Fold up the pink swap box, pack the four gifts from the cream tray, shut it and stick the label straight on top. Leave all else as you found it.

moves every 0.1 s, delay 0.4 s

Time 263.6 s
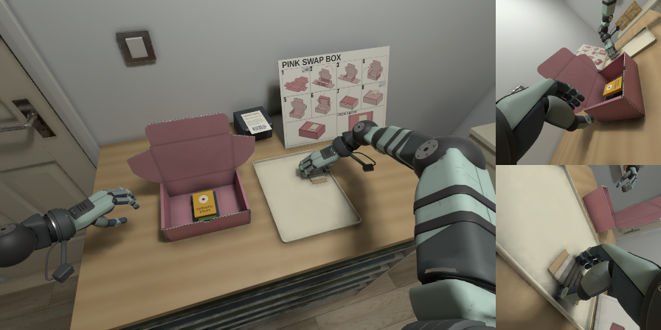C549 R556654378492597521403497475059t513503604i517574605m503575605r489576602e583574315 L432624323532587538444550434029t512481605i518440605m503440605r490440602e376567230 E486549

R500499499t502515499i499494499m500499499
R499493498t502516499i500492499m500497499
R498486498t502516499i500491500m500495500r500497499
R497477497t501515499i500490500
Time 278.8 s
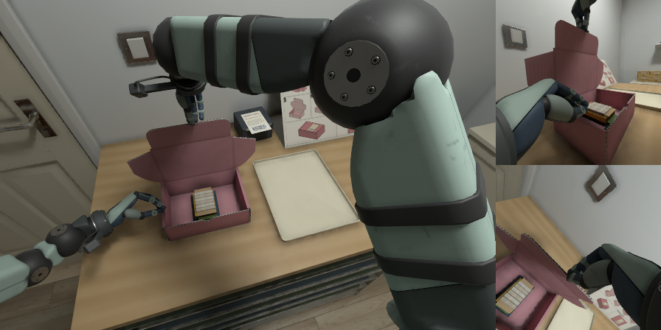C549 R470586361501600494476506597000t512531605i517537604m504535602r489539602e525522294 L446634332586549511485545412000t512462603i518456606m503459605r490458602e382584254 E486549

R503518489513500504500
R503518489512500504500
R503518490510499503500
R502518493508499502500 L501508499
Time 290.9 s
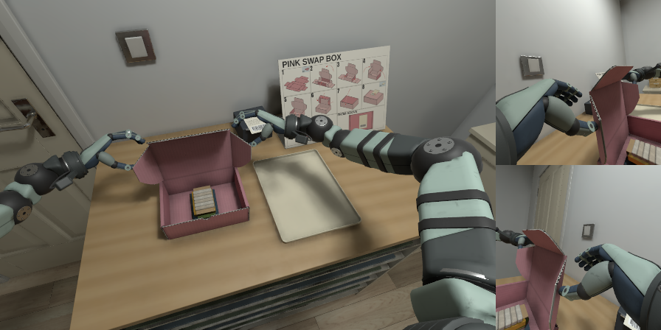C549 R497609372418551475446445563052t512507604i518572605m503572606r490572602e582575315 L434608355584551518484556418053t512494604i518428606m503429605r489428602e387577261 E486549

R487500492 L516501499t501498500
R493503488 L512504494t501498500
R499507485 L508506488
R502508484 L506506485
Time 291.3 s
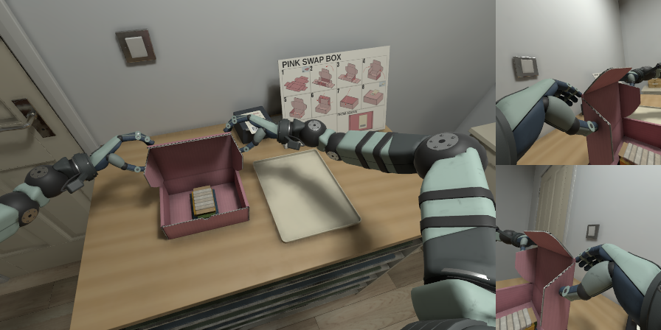C549 R492609368418552475446445563053t512506604i518572605m503572606r490572602e582573315 L440608354584551518484555418054t512494605i518428606m503429605r489428602e386575260 E486549

R503508484t502501501 L506508485
R502510485 L505510486
R502512487 L504512487
R502513488t501500500 L504513489i500501500
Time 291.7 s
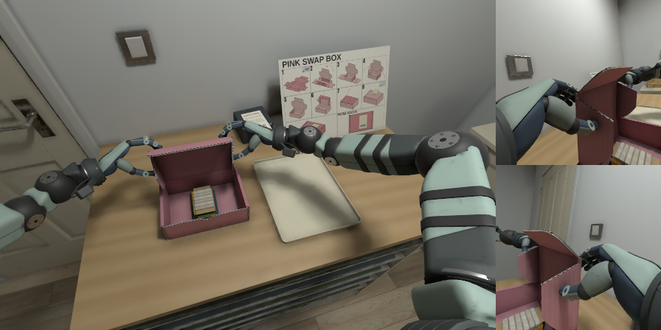C549 R490612363418552474445445563052t512507604i518572605m503572606r490572602e582572315 L445610351584551518484555418052t513493605i518428606m503429605r489428602e386575260 E486549

R502514489t501499500 L504514490
R502515490 L504515490e498511497
R502514491t500499500e501513499 L503515491i500503499e500511498
R501515493 L502516493
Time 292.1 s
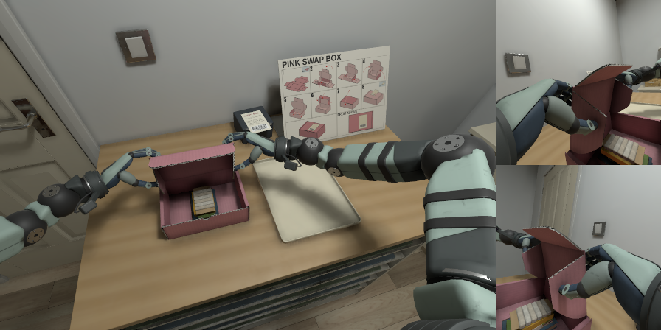C549 R491616358418551474445445563051t513508605i518572605m503572606r490572602e585573314 L446615345584551518484556418052t512492605i518427606m503429605r489428602e384575257 E486549

R501516495 L503516495t500501500
R501516496 L502517496i499502500
R501516496t499500500 L501516496
R500509497 L501510497
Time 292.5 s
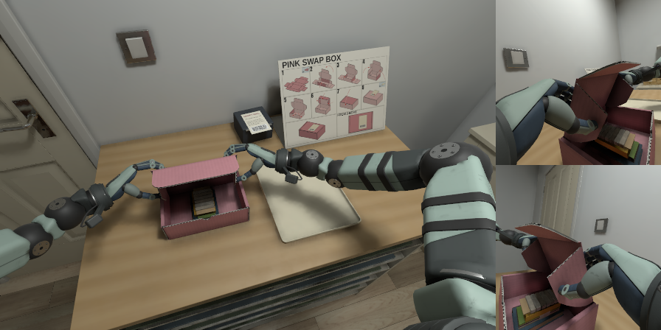C549 R492623354418551474445445563052t514507605i518572605m503572606r490572602e586576313 L447622342584551518484555418052t513492605i518428605m503429605r489428602e384579256 E486549

Rt499504500i500498500m500498500r500497500
Rt500508500i500496500m500497500r500494500 Li500502501
hold
Ri500496500r500499500 Li500503501
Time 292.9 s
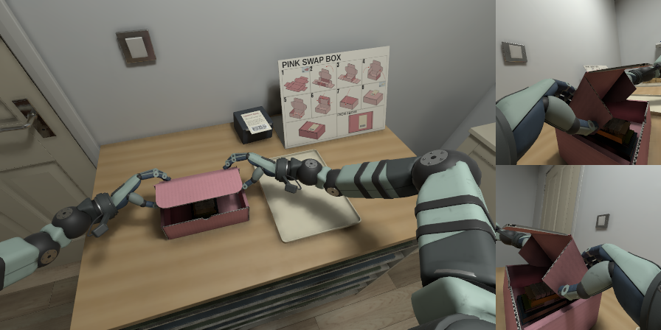C549 R492630353418551474445445563053t513506605i518572605m503572606r490572602e585581314 L448628341584551518484555418053t513494605i517428605m503429605r489428602e385583257 E486549

Rt501506499m500496499r500499500 Lt499499500
Ri500496499 Lt499498500m501500500
R501500498t501503500i500498500m500498500 L499500499501500501500t500496500i500501500m500501500r500502500
R504499498t500499500i500501500m500501500r500499500 L495502499502500501500t500492500i500503500m500502500r500505500
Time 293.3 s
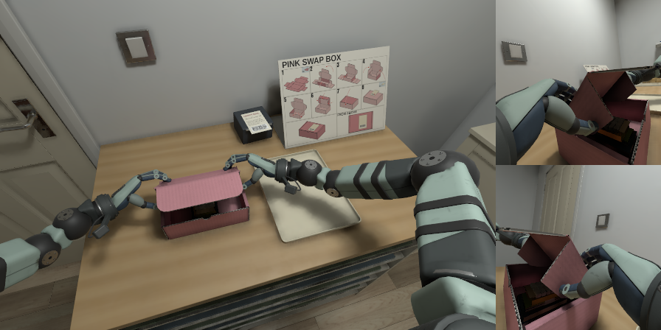C549 R492630353418551474446444563049t513509605i518571605m503571606r490569602e585581314 L448629341584551518484556418054t513494605i518428606m503428605r489428602e385583257 E486549

R506499499t500498500r500501500 L492504500503500501500
R506499499t500498500i500501500m500502500 L495506500503500501500t500493500m500503500r500504500
R506498499t500498500i500501500r500502500 L499507501503500501500t500495500i500504500m500503500r500501500
R506498499t501498500i500502500m500502500r500502500 L499509502502500501500t500495500i500505500m500504500
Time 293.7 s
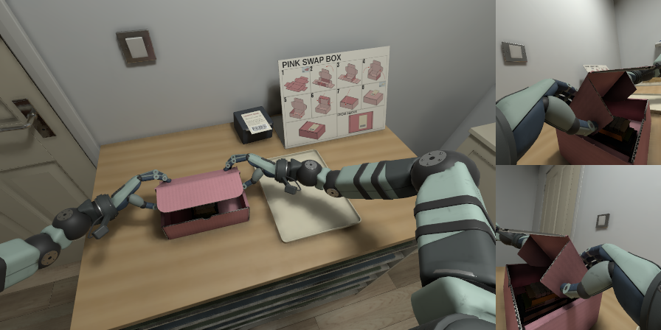C549 R492630353418551474446444563046t513511604i518570605m503570605r490569602e585581314 L447629340584551518483556419053t513493605i518428606m503428605r489429602e385583257 E486549

R511497501t501495500i500505500m500504500r500505500 L500508501501500500500m500504500r500501500
R522493506499500500500t501492500i500507500m500507500r500508500 L501505500t500499500r500501500
R528489509500500499500t500493500r500507500 Lt500501500i499503500m500502500
R524488505504500496500m500503500 Lt500502500i499502500
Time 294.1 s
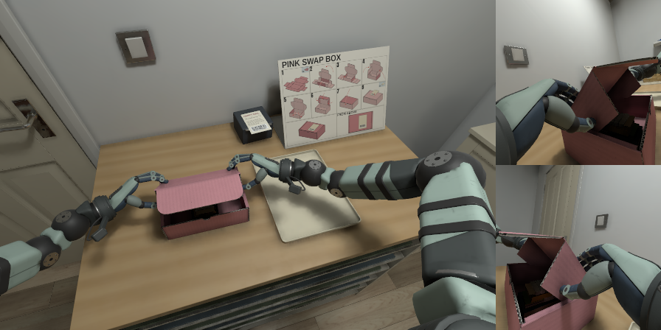C549 R495630353418551474446445563051t512508604i518571605m503572605r490570602e586581313 L445631342583551521483560422045t513487605i518429606m504429605r489431602e385586258 E486549

R515487499508499493500
R508486494512498491500 Lt500502500
R504486492514497490500 Li500501500
R503486491515498490500 Lt500502500
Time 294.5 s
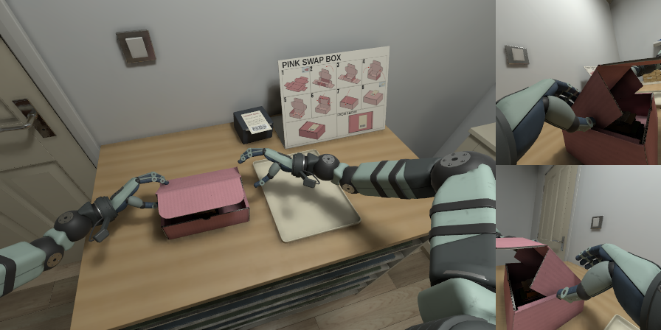C549 R504627356419553475445445563065t513501605i518578605m503578605r490578602e591579311 L445632342583551521483561423044t512486605i518430606m504430605r490431602e386587258 E486549

R503486490515498489500 Li500501499
R503487490514498489500
R504488490514498489500
R504488490515497489500
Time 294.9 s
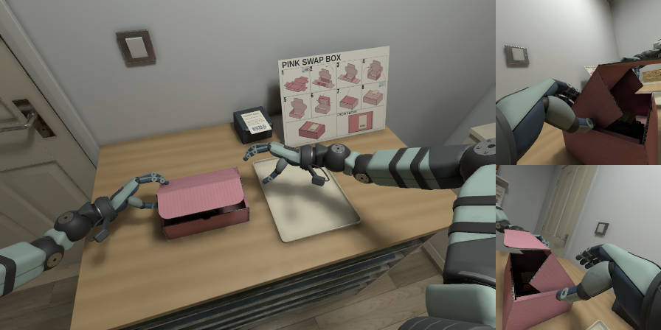C549 R508621354427567484436443551066t513500604i518578605m503579605r490579602e595568308 L445632342583551521483561423045t512488605i518430606m504430605r490431602e386587258 E486549

R503488490515497489500
R503489491514498489500
R498486488512500491500e503482488
R486478480506506495500
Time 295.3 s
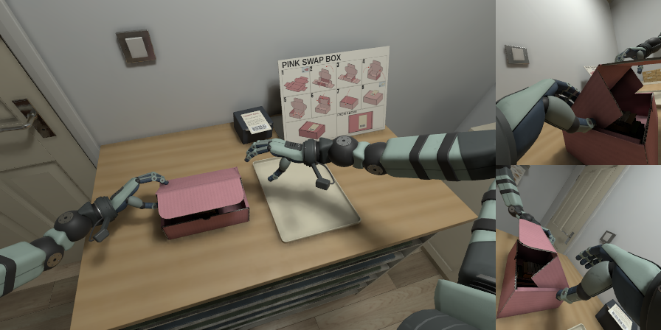C549 R510617350440580499425444536066t513500604i518578605m503579605r490579602e598557303 L445632342583551521483561422045t512488605i518430605m504430605r490431602e386587258 E486549

R475472474502512499500 L501502498t500502500
R471471472500514500500
R467475475500513500500
R460488483500510500500
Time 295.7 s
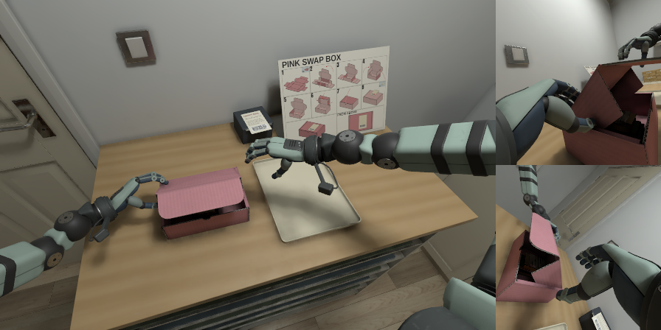C549 R509611346452586514417450526066t513500604i518578605m503579605r490579602e599547297 L445632342583551521483561422045t512488605i518430605m504430605r490431602e386587258 E486549

R453498489500508501500
R450502490501507502500
R451501490501508502500
R452500489501508501500
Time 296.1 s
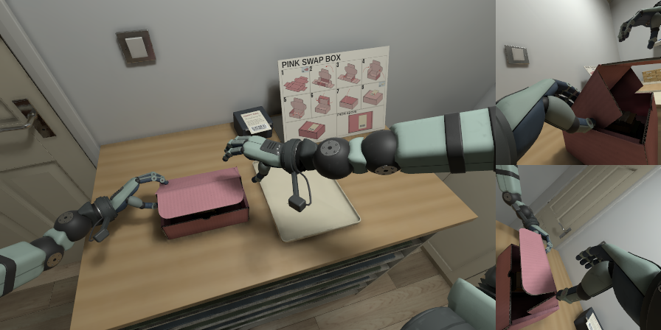C549 R496600336456586524424450541066t513500604i518578605m503579605r490579602e595536294 L445632342583551522483561423046t512488605i518430605m504430605r490431602e386587259 E486549

R459500490501506501500
R478500494
R495499498500501501500
hold
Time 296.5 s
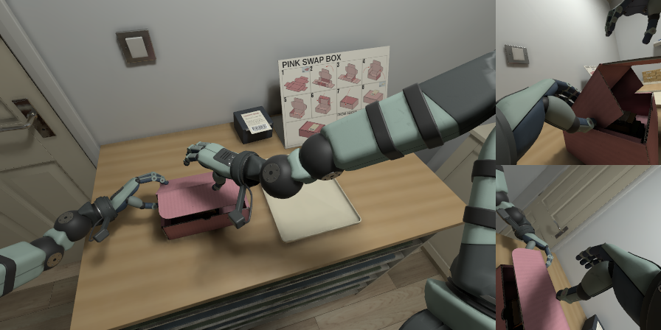C549 R475601331458586530430448549066t513500604i518578605m503579605r490579602e570527301 L445632342583551521483561422046t513488605i518430605m504430605r490431602e386587258 E486549

hold
hold
hold
R502500500
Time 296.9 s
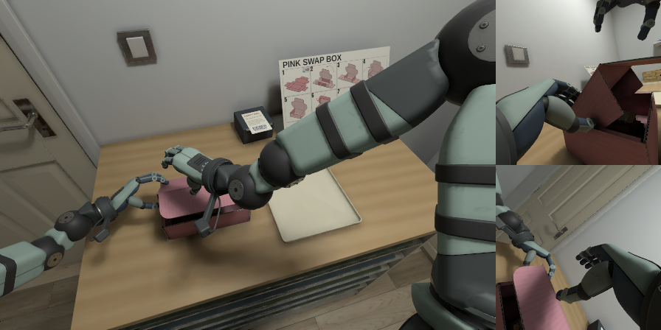C549 R466601330458585532433447552066t513500604i518578605m503579605r490579602e554523301 L445632342583551521483561422046t513488605i518430605m504430605r490431602e387587259 E486549

hold
hold
hold
R503510496501500502500
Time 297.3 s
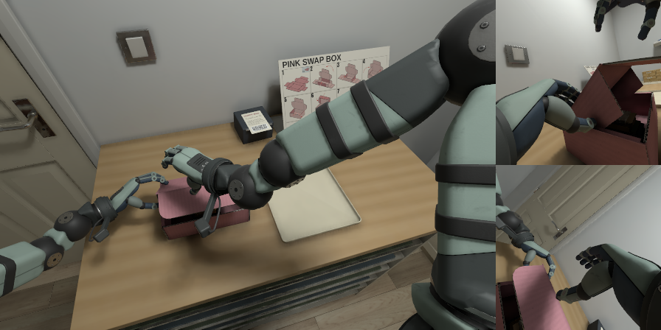C549 R466601330458585532433447552066t513500604i518578605m503579605r490579602e554523301 L445632342583551521483561422046t513488605i518430605m504430605r490431602e386587259 E486549

R505521492503500504500
R505524493504500504500e505535527
R504523496504500505500e506541529
R503521499504500506500e504546527
